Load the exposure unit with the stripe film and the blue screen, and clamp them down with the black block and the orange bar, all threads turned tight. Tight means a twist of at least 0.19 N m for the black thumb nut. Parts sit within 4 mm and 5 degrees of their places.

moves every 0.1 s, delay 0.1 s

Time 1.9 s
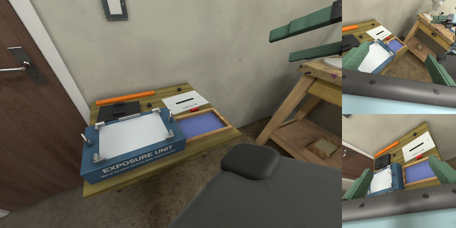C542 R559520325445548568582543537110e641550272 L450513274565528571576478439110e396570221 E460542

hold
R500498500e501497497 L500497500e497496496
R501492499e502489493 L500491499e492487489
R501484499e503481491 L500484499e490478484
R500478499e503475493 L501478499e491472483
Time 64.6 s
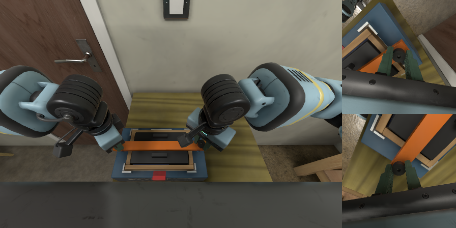C555 R524600291500600500435500576024e601554294 L457602289501600499446502584023e380551281 E500554

R500501500500505500500 L500500502500505500500
hold
hold
R500501500500500500510 L500500502500499500510
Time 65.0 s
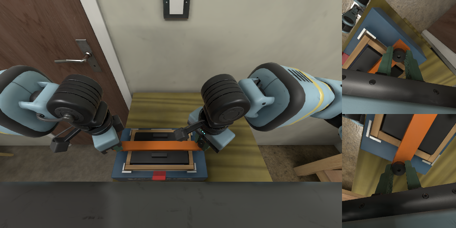C555 R524600291500600500439500579025e601555294 L457602289501600499450502587023e380551282 E500554

R500501500500500500507 L500500502501499500508
R500500500
hold
R500499500500488500500 L500500500500488500500
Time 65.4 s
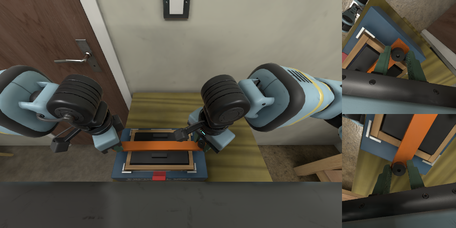C555 R524601291500600500439500579031e601555294 L457602289501600499450501587031e380551281 E500554

R500500500500466500500 L500500500500466499500e499498499
R500500500500450500500 L500500500500450499500
R500500500500445500500 L500500500499445500500
R500500500500445500500 L500500500499445500500
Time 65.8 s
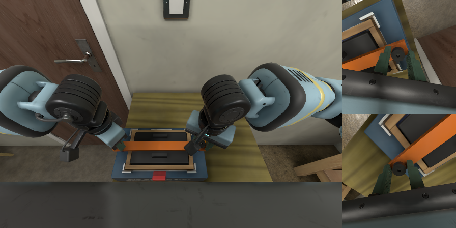C555 R524601291500600500404500527031e601554294 L457602289501600499408501540031e380552281 E500554

R500500500500445500500e501495500 L500500500500445500500e500500500
R500500500500445500500 L500501499500445500500
R500500500500444500500 L500500500500445500500
R500500500500445500500 L500500500500445500500
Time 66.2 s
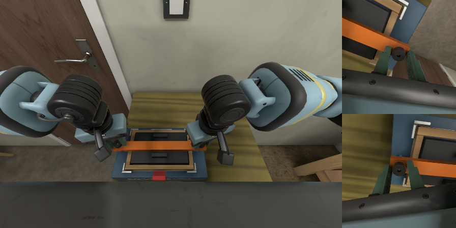C555 R524601291499600501415500447031e601553294 L457602289501600499408500460031e380553281 E500554

R500500501500445500500 L500500500500444500500e499500500
R500500500500444500500 L500500500500444500500
R500500500500445500500e500496500 L500500500500445500500
R500500500500445500500 L500500500500445500500
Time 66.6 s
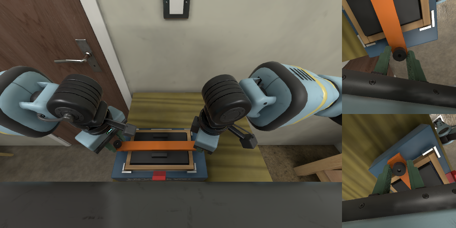C555 R524601291499600500491500400031e601552294 L457602289501600499477499403031e380553281 E500554

R500500500500445500500 L500500500500445500500
R500500500500445500500 L500500500500445500500e499501500
R500500500500445500500 L500500500500445500500
R500500500500445500500e499495501 L500500500500445500500
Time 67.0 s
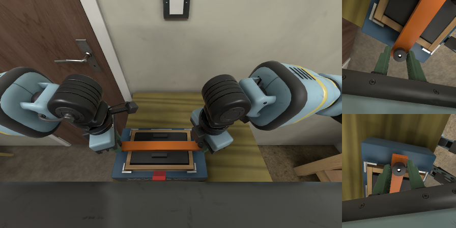C555 R524601291499600500559500419031e601551294 L457602289501600499547499412031e380554281 E500554

R500500500500445500500 L500500500500445500500
R500500500500445500500 L500500500500445500500e501500500
R500500500500445500500 L501500500500445500500
R500500500500445500500 L500500500500444500500
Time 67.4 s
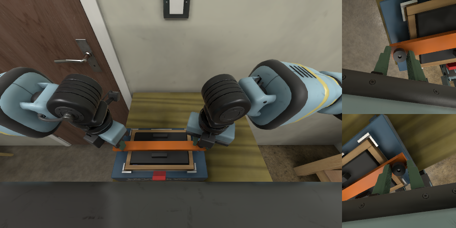C555 R524601291500600500600500498031e601550294 L457602289501600499599499485031e380555281 E500554

R500500500500444500500 L500500500500444500500
R500500500500447500500e500496500 L500500500500448500500e500500500
R500500500500452500500 L500500500500452500500
R500500500500459501500 L500500500500459500500
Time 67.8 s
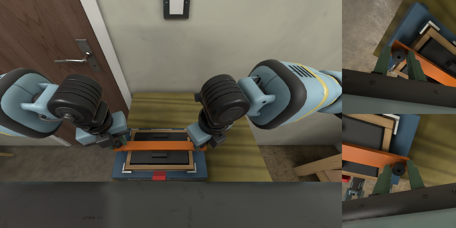C555 R524601291500600500574500567031e601549295 L457602289501600499582500557031e380556281 E500554

R500500500500466501500 L500501499500466500500
R500500500500474500500 L500500500500474500500
R500500500500482500500 L500500500500482500500
R500500500500489500500 L500500500499489500500
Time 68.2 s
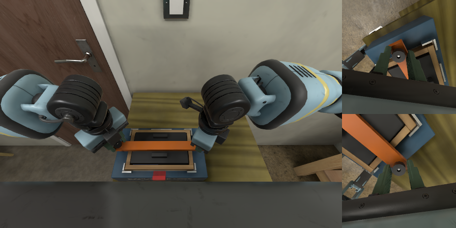C555 R524601291499600500546500589031e601549294 L457602289501600499558500582031e380557281 E500554

R500500500500495500500 L500500500500495500500
hold
hold
R500500500500500500469 L500500500499500500469
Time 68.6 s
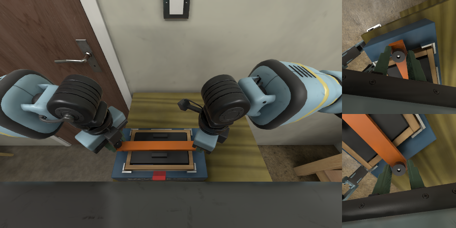C555 R524601291500600500544500590029e601549294 L457602289501600499556500583030e380557281 E500554

hold
hold
hold
R500500500500512500500 L501500500500512500500
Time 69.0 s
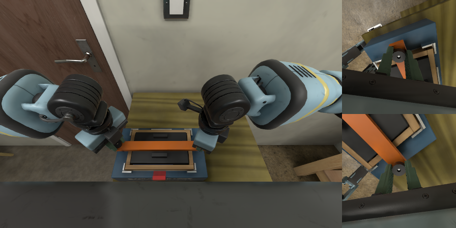C555 R524601291500600500544500590023e601549294 L457602289501600498556501583023e381557281 E500554

R500500500500533500500e500498500 L501500500500533500500e500495502
R500500500500548500500 L501500500500548500500
R500500500500553500500 L500500500500553500500
R500500500500554500500 L500500500500554500500
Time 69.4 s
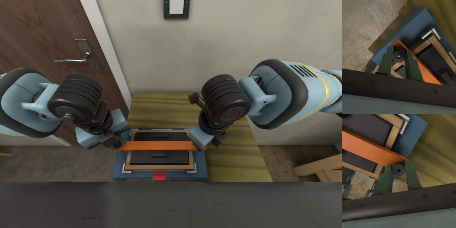C555 R523601291499600500592501539023e601549294 L457602289501600498597500526023e381555281 E500554

R500500500500553500500 L500500500500553500500
R500500500500553500500e500500500 L500500500500553500500e499496500
R500500500500553500500 L499500500500553500500
R500500500500553500500 L499500500500553500500
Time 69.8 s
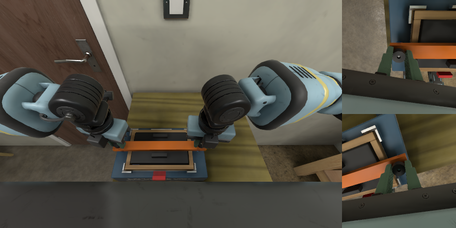C555 R523601291499600500596501471023e601550294 L457602289501600498591499459023e381555281 E500554

R500500500500553500500 L499500500500554500500
R500500500500553500500e501500500 L498500500500553500500e498496499
R501500500500554500500 L498500500500553500500
R501500500500554500500 L498500500500553500500
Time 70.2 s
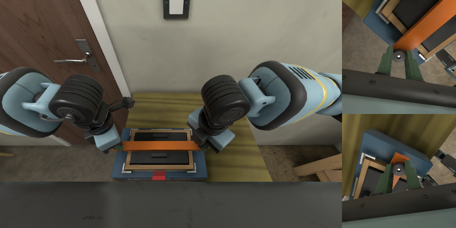C555 R523601291499600500546501411023e601551294 L458602289501600499534499406023e381554282 E500554

R501500500500553500500 L498500501500553500500
R501500500500553500500e501501500 L498500501500553500500e498496499
R500500500500553500500 L498500501500553500500
R500500500500553500500 L498500502501553500500
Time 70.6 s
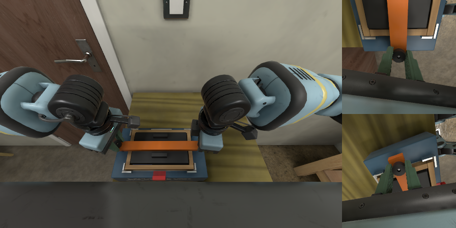C555 R523601291499600501469500405023e601552294 L458602289501600499457499410023e380553282 E500554

R500500500500553500500 L498500502501553500500
R500500500500553500500e501501499 L498500502501553500500e499496499
R500500500500554500500 L498500503501554500500
R500500500500554500500 L499500503501553500500
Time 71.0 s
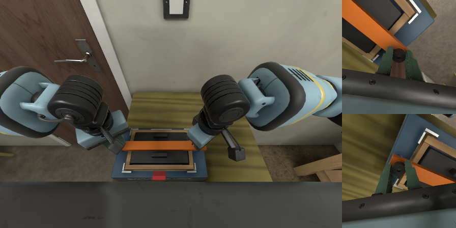C555 R523601291500600501406500465023e601553294 L457602289501600499402500478023e380552282 E500554

R500500500500553500500e501502500 L499500503501552500500
R500500500500553500500 L499500503501553500500
R500500500500553500500 L499500503501553500500e498496499
R500500500500553500500 L500500503501553499500
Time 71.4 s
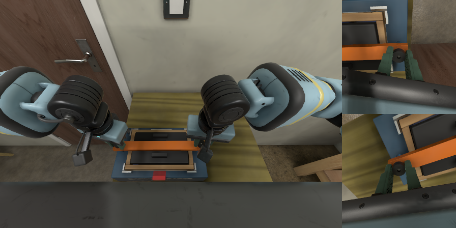C555 R524601291500600500405500533023e601554294 L457602288501600499411501545023e380552282 E500554

R500500500500553500500 L500500503500553499500
R500500500500541500500e500501500 L500500503500541500500
R500500500500521500500 L501500502501521500500
hold
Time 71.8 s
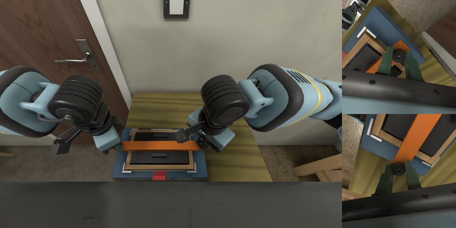C555 R524601291500600500438500579023e601555294 L457602289501600499450501586023e380551282 E500554

L501500502
hold
R500500500500500500510 L501500502501499499510
R500500500500500500507 L501500502501499499508
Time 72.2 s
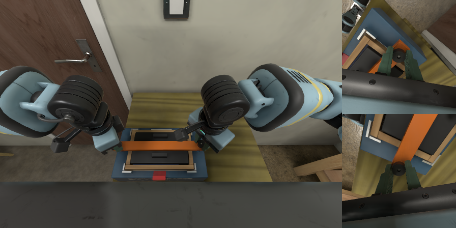C555 R524601291500600500439500579030e601555294 L457602289501600499450502587024e380551281 E500554

hold
hold
R500500500500487500500 L500500500500488500500
R500500500500466500500 L499500500500466500500e500498500
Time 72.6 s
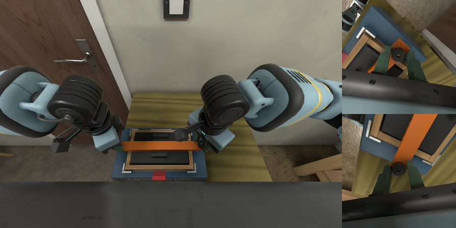C555 R524601291500600500428500569030e601555294 L457602289501600499439501579031e380551281 E500554

R500500500500451500500 L500500500500450500500
R500500500500446500500 L500500500500445500500
R500500500500445500500e501495500 L500500500500445500500
R500500500500444500500 L500500500500445500500
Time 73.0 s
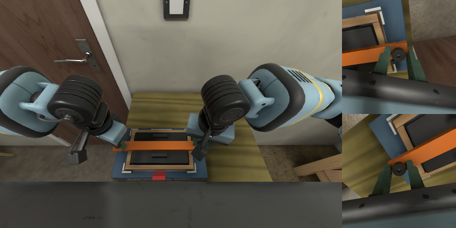C555 R524601291500600501400500497030e601554294 L457602289501600500400501510031e380552281 E500554

R500500500500444500500 L500500500500445500500e499501500
R500501500500445500500 L500501500500445500500
R500500500500445500500 L500500500500444500500
R500500500500445500500 L500500500500445499500e499500499
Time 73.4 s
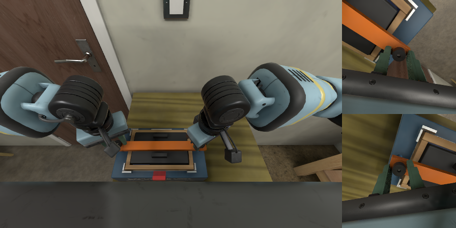C555 R524601291499600500435500424030e601553294 L457602289500600499425500434031e380553281 E500554

R500500500500445500500 L500500500500445499500
R500500500500445500500e500496500 L500500500500445500500
R500500500500444500500 L500500500500444500500
R500500500500444500500 L500500500500444500500
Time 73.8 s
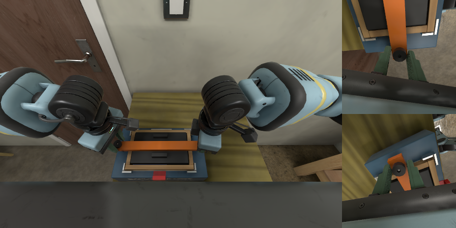C555 R524601291499600500501500400030e601552294 L457603289501600499488499401031e380554281 E500554

R500500500500445500500 L500500500500445500500e499502500
R500499500500445500500 L500500500500445500500
R500500500500445500500e500495501 L500500500500445500500
R500500500500444500500 L500500500500444500500
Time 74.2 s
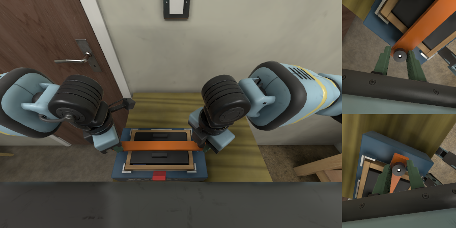C555 R523601291499600500574501433030e601550294 L457602289501600499565499424031e380555281 E500554

R500500500500445500500 L500500500500445500500e500500500
R500500500500445500500 L500500500500445500500
R500500500500445500500 L500500500500445500500
R500500500500445500500 L500500500500445500500e500501500
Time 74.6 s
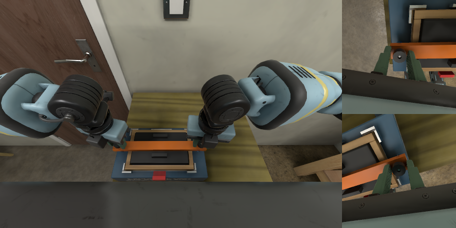C555 R524601291500600500598500519030e601550294 L457602289501600499600499505031e380555281 E500554

R500500500500447500500 L500500500500447500500
R500500500500451500500e501495500 L500500500500451500500
R500500500500459501500 L500500499500459500500
R500500500500467501500 L500500500500467500500
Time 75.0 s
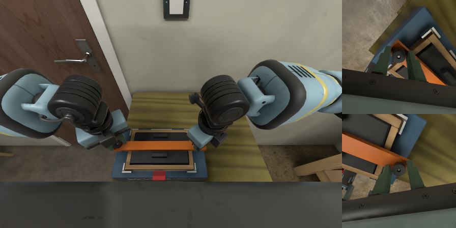C555 R524601291499600500565501576030e601549294 L457603289501600499574500567031e380556281 E500554

R500500500500474500500 L500500500500474500500
R500500500500481500500 L500500500500481500500
R500500500500488500500 L500500500500489500500
L500500500500495500500
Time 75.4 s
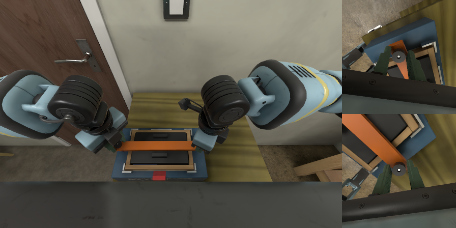C555 R524601291499600500544500590030e601549294 L457602289501600499556500583031e380557281 E500554

hold
hold
R500500500500500500469 L500500500500501500469
hold
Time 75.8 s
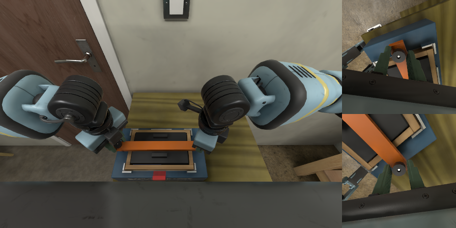C555 R524601291499600500544500590024e601549294 L457603289501600499556500583028e380557281 E500554

L500500500500500500500
hold
R500500500500512500500 L501500500500512500500
R500500500500533500500 L501500500500533500500
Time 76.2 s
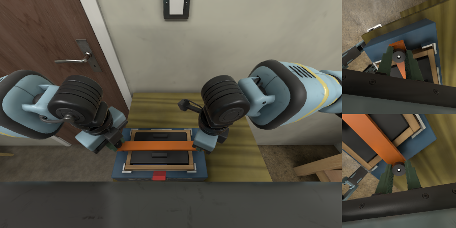C555 R524601291499600500550500587023e601549294 L457603289501600499561500579024e381557281 E500554

R500500500500548500500e500500501 L501500500500548500500e500495501
R500500500500553500500 L500500500500553500500
R500500500500553500500 L500500500500553500500
R500500500500553500500 L500500500500553500500
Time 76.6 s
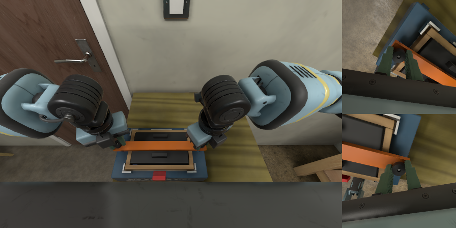C555 R523601291499600500598501520023e601549294 L457602289501600499600499507024e380556281 E500554

R500500500500554500500e500500500 L500500500500554500500e500496500
R500500500500553500500 L499500500500553500500
R500500500500553500500 L499500500500553500500
R500500500500554500500 L499500500500553500500
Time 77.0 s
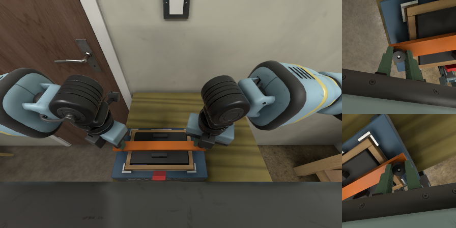C555 R523601291499600500588501453023e601550294 L457603289501600499581499441024e380555281 E500554

R500500500500554500500e501501500 L498500500500553500500
R500500500500553500500 L498500500500554500500e499495500
R500500500500553500500 L498500500500553500500
R501500500500553500500 L498500501500553500500
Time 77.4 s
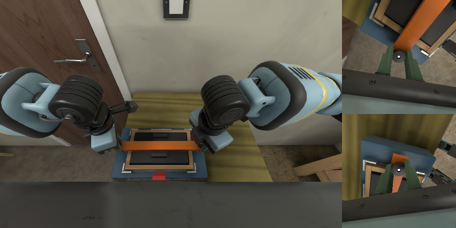C555 R523601291499600500518501402023e601551294 L458602289501600499505499400024e380553282 E500554

R500500500500553500500 L498500501500553500500
R500500500500554500500e501500499 L498500501501553500500e499496499
R500500500500554500500 L498500502501553500500
R500500500500553500500 L498501502501553500500
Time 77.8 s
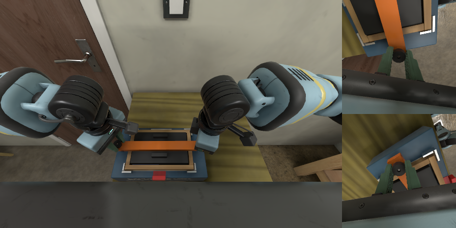C555 R523601291499600500451500413023e601552294 L458603289501600499439499420024e380553282 E500554

R500500500500553500500 L498501502501553500500
R500500500500553500500e501501500 L498501503501553500500
R500500500500553500500 L498501503501553500500e499495499
R500500500500554500500 L499501503501553500500
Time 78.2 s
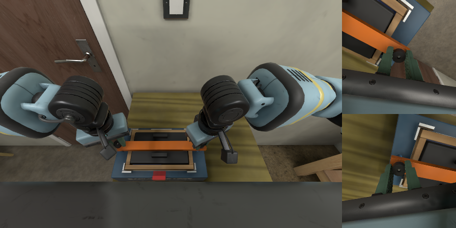C555 R523601291500600500401500484023e601553294 L457603289501600499400501497024e380552282 E500554

R500500500500553500500 L499501503501553500500
R500500500500553500500 L499501503501553500500
R500500500500553500500 L500501503501553499500
R500500500500554500500e500501500 L500501503501553499500e499497500
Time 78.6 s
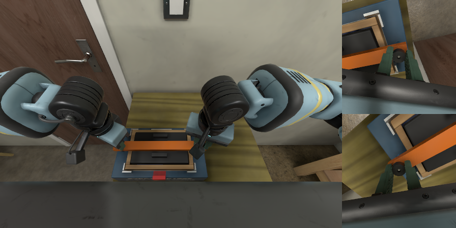C555 R524601291500600500419499559023e601556294 L457603289501600499428501570024e380552282 E500554

R500500500500542500500 L500501503500541499500
R500500500500520500500 L500501502500520500500
hold
hold
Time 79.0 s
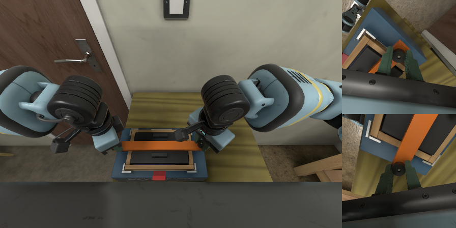C555 R524601291499600500439499579023e601555294 L457602288501600499450501587024e380550281 E500554

R500500500500500500510 L501501502500500500510
R500500500500500500508 L501501502500500500507
hold
hold
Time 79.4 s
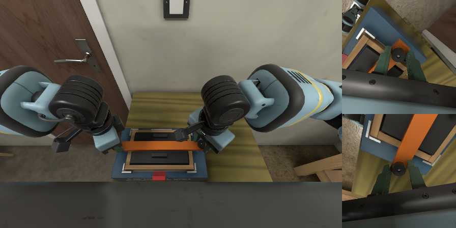C555 R524601291499600500439500579033e601555294 L457603289501600499451502587031e380551281 E500554

R500500500500496500500 L500499500501495499500
R500500500500477500500 L500499500501476500500
R500500500500456500500 L500500500500457500500
R500500500500447500500 L500500500500447500500e500501500
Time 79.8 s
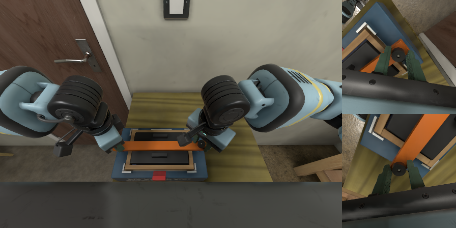C555 R524601291499600500411499546031e601555294 L457603289501600499418501558031e380551281 E500554

R500500500500446500500 L499500500500445500500
R500500500500445500500 L500500500500445500500
R500501500500444500500e501495501 L500501500500444500500e500501500
R500500500500444500500 L500500500500445499500
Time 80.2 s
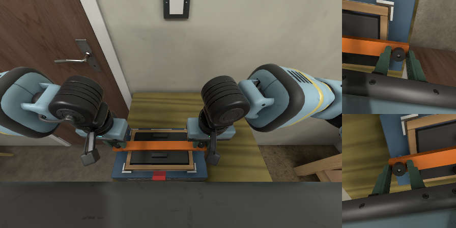C555 R524601291499600500406499466031e601554294 L457603289500600499402500479031e380552281 E500554

R500500500500445500500 L500500500500445499500
R500500500500445500500 L500500500500445500500
R500500500500445500500 L500500500500445500500e502499501
R500500500500445500500 L500500500500445500500
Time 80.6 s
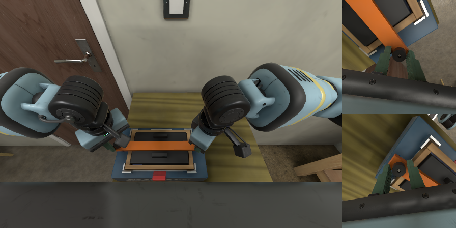C555 R524601291499600500451500413031e601553294 L457603289500600499440500420031e380553281 E500554

R500500500500444500500e500495500 L500500500500444500500
R500500500500445500500 L500500500500444500500
R500500501500445500500 L500500500500445500500
R500501500500445500500 L500501500500445500500
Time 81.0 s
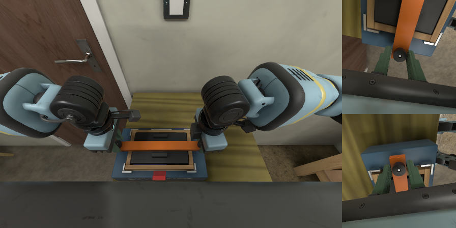C555 R524602291499600500531500405031e601552294 L457603289500600499518499402031e381554281 E500554

R500500500500444500500 L500500500500445500500e499501500
R500500500500445500500e500495501 L500500500500445500500
R500500500500445500500 L500500500500444500500
R500499500500445500500 L500500500500445500500
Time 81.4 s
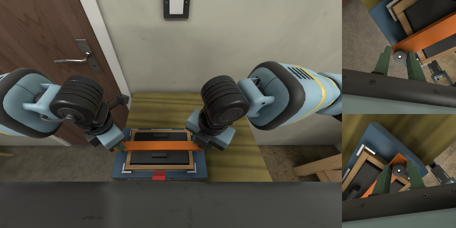C555 R524601291500600500591500458031e601550294 L457603289500600499585499447031e380555281 E500554

R500500500500444500500 L500500500500445500500
R500500500500445500500 L500500500500445500500e500500500
R500500500500446500500e501496500 L500500500500445500500
R500500500500449501500 L500500500500449500500
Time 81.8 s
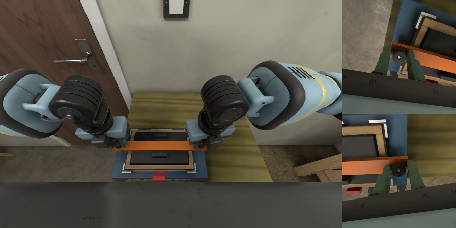C555 R524601291500600500592500538031e601549294 L457603289501600498597500526031e380555281 E500554

R500500500500454501500 L500500500500455500500
R500501499500462500500 L500500499500462500500
R500500500500471500500 L500500500500471500500
R500499500500478500500 L500500500500478500500
